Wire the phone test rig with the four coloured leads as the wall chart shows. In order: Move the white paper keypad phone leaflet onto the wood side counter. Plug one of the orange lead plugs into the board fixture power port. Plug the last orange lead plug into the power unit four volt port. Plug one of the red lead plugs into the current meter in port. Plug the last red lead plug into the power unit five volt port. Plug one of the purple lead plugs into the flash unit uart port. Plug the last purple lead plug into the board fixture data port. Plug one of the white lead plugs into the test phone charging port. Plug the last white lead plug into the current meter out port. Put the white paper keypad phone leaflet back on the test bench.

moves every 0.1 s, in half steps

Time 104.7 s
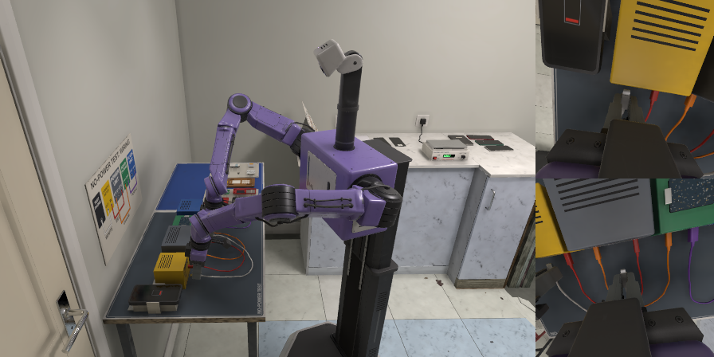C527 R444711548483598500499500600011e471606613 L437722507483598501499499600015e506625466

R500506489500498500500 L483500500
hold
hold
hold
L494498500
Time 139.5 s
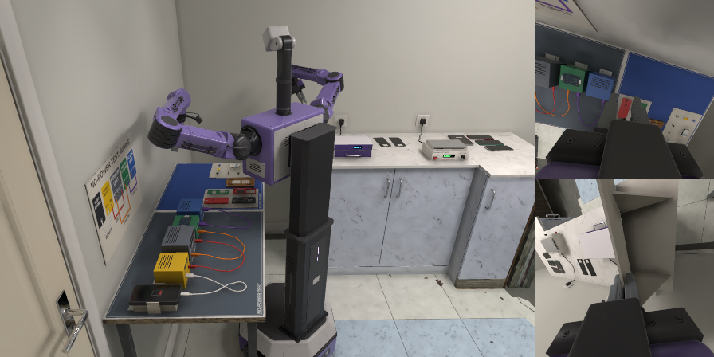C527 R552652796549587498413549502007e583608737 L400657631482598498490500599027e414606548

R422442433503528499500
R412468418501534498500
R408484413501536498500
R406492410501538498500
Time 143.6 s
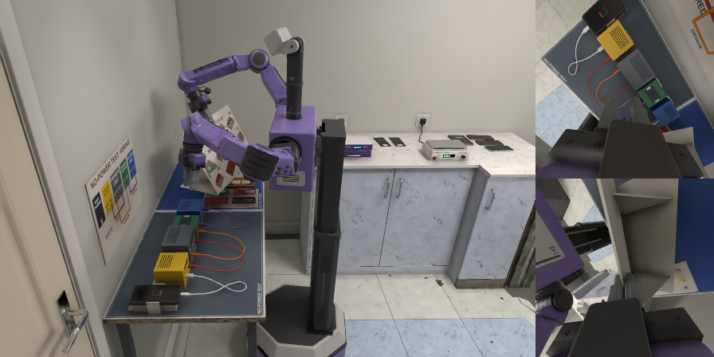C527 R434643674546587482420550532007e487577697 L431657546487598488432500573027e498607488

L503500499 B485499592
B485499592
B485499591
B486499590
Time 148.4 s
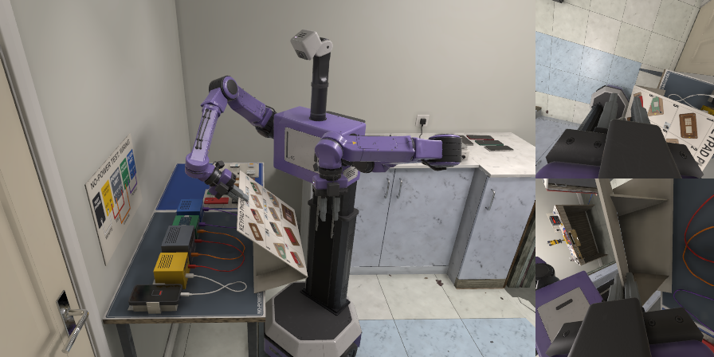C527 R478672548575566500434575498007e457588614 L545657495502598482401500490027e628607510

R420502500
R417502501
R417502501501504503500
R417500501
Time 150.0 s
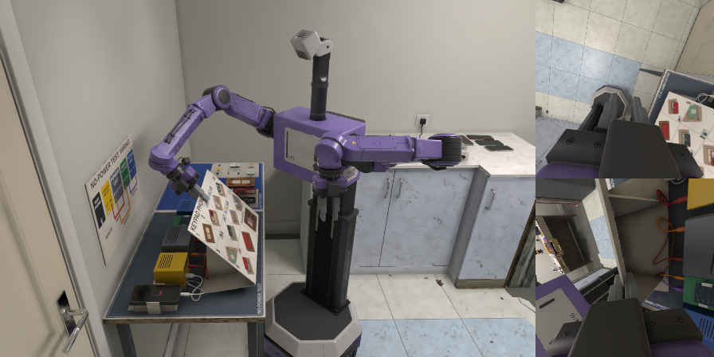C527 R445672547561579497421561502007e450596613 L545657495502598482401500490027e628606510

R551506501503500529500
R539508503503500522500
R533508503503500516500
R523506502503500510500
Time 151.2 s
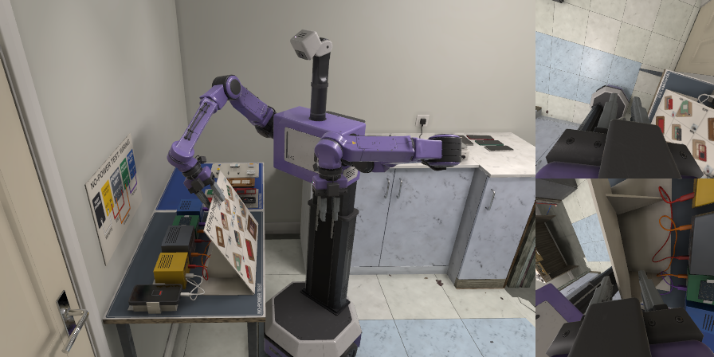C527 R453674548550587498413550502050e460586613 L545657495502598482401500490027e628607510

R496488499
R485470501
R474444502
R468422501
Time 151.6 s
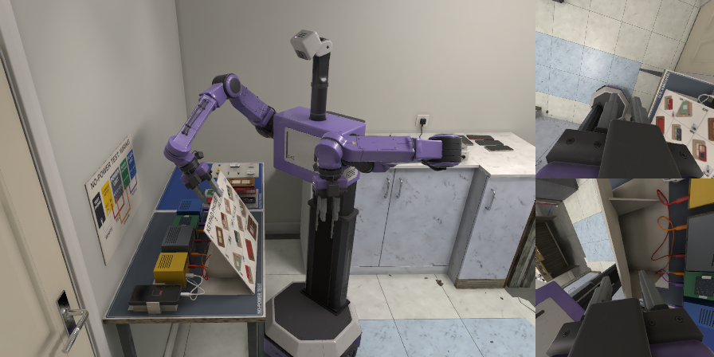C527 R450667547550587498413550502050e460585615 L545657495502598482401500490027e628607510

R474406502
R491400501
R508410501
R521428501
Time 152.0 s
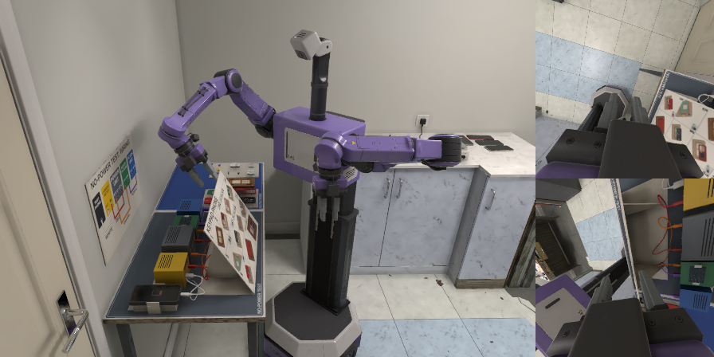C527 R448652548550587498413550502050e461582619 L545657495502598482401500490027e628607510

R519452500
R512476502
hold
R500500500
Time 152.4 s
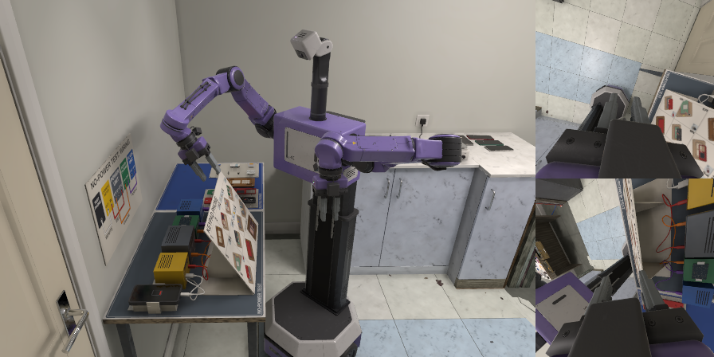C527 R451646548550587498413550502050e463580620 L545657495502598482401500490027e628607510

R498500499
hold
hold
hold
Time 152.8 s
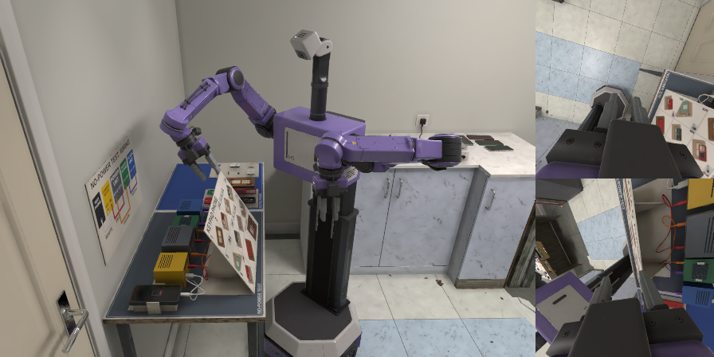C527 R451646548550587498413550502050e463580620 L545657495502598482401500490027e628607510

hold
hold
hold
hold
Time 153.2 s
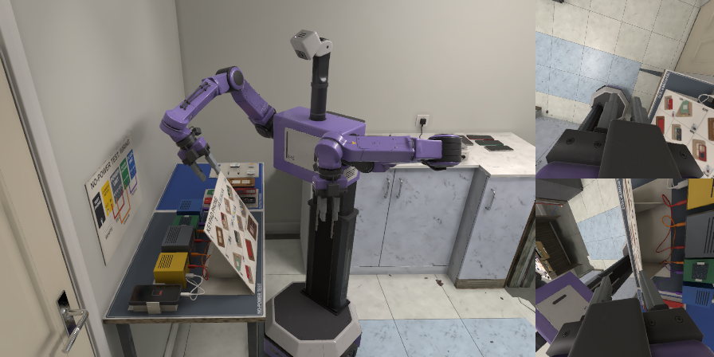C527 R450646548550587498414550502050e463580620 L545657495502598482401500490027e628607510

done
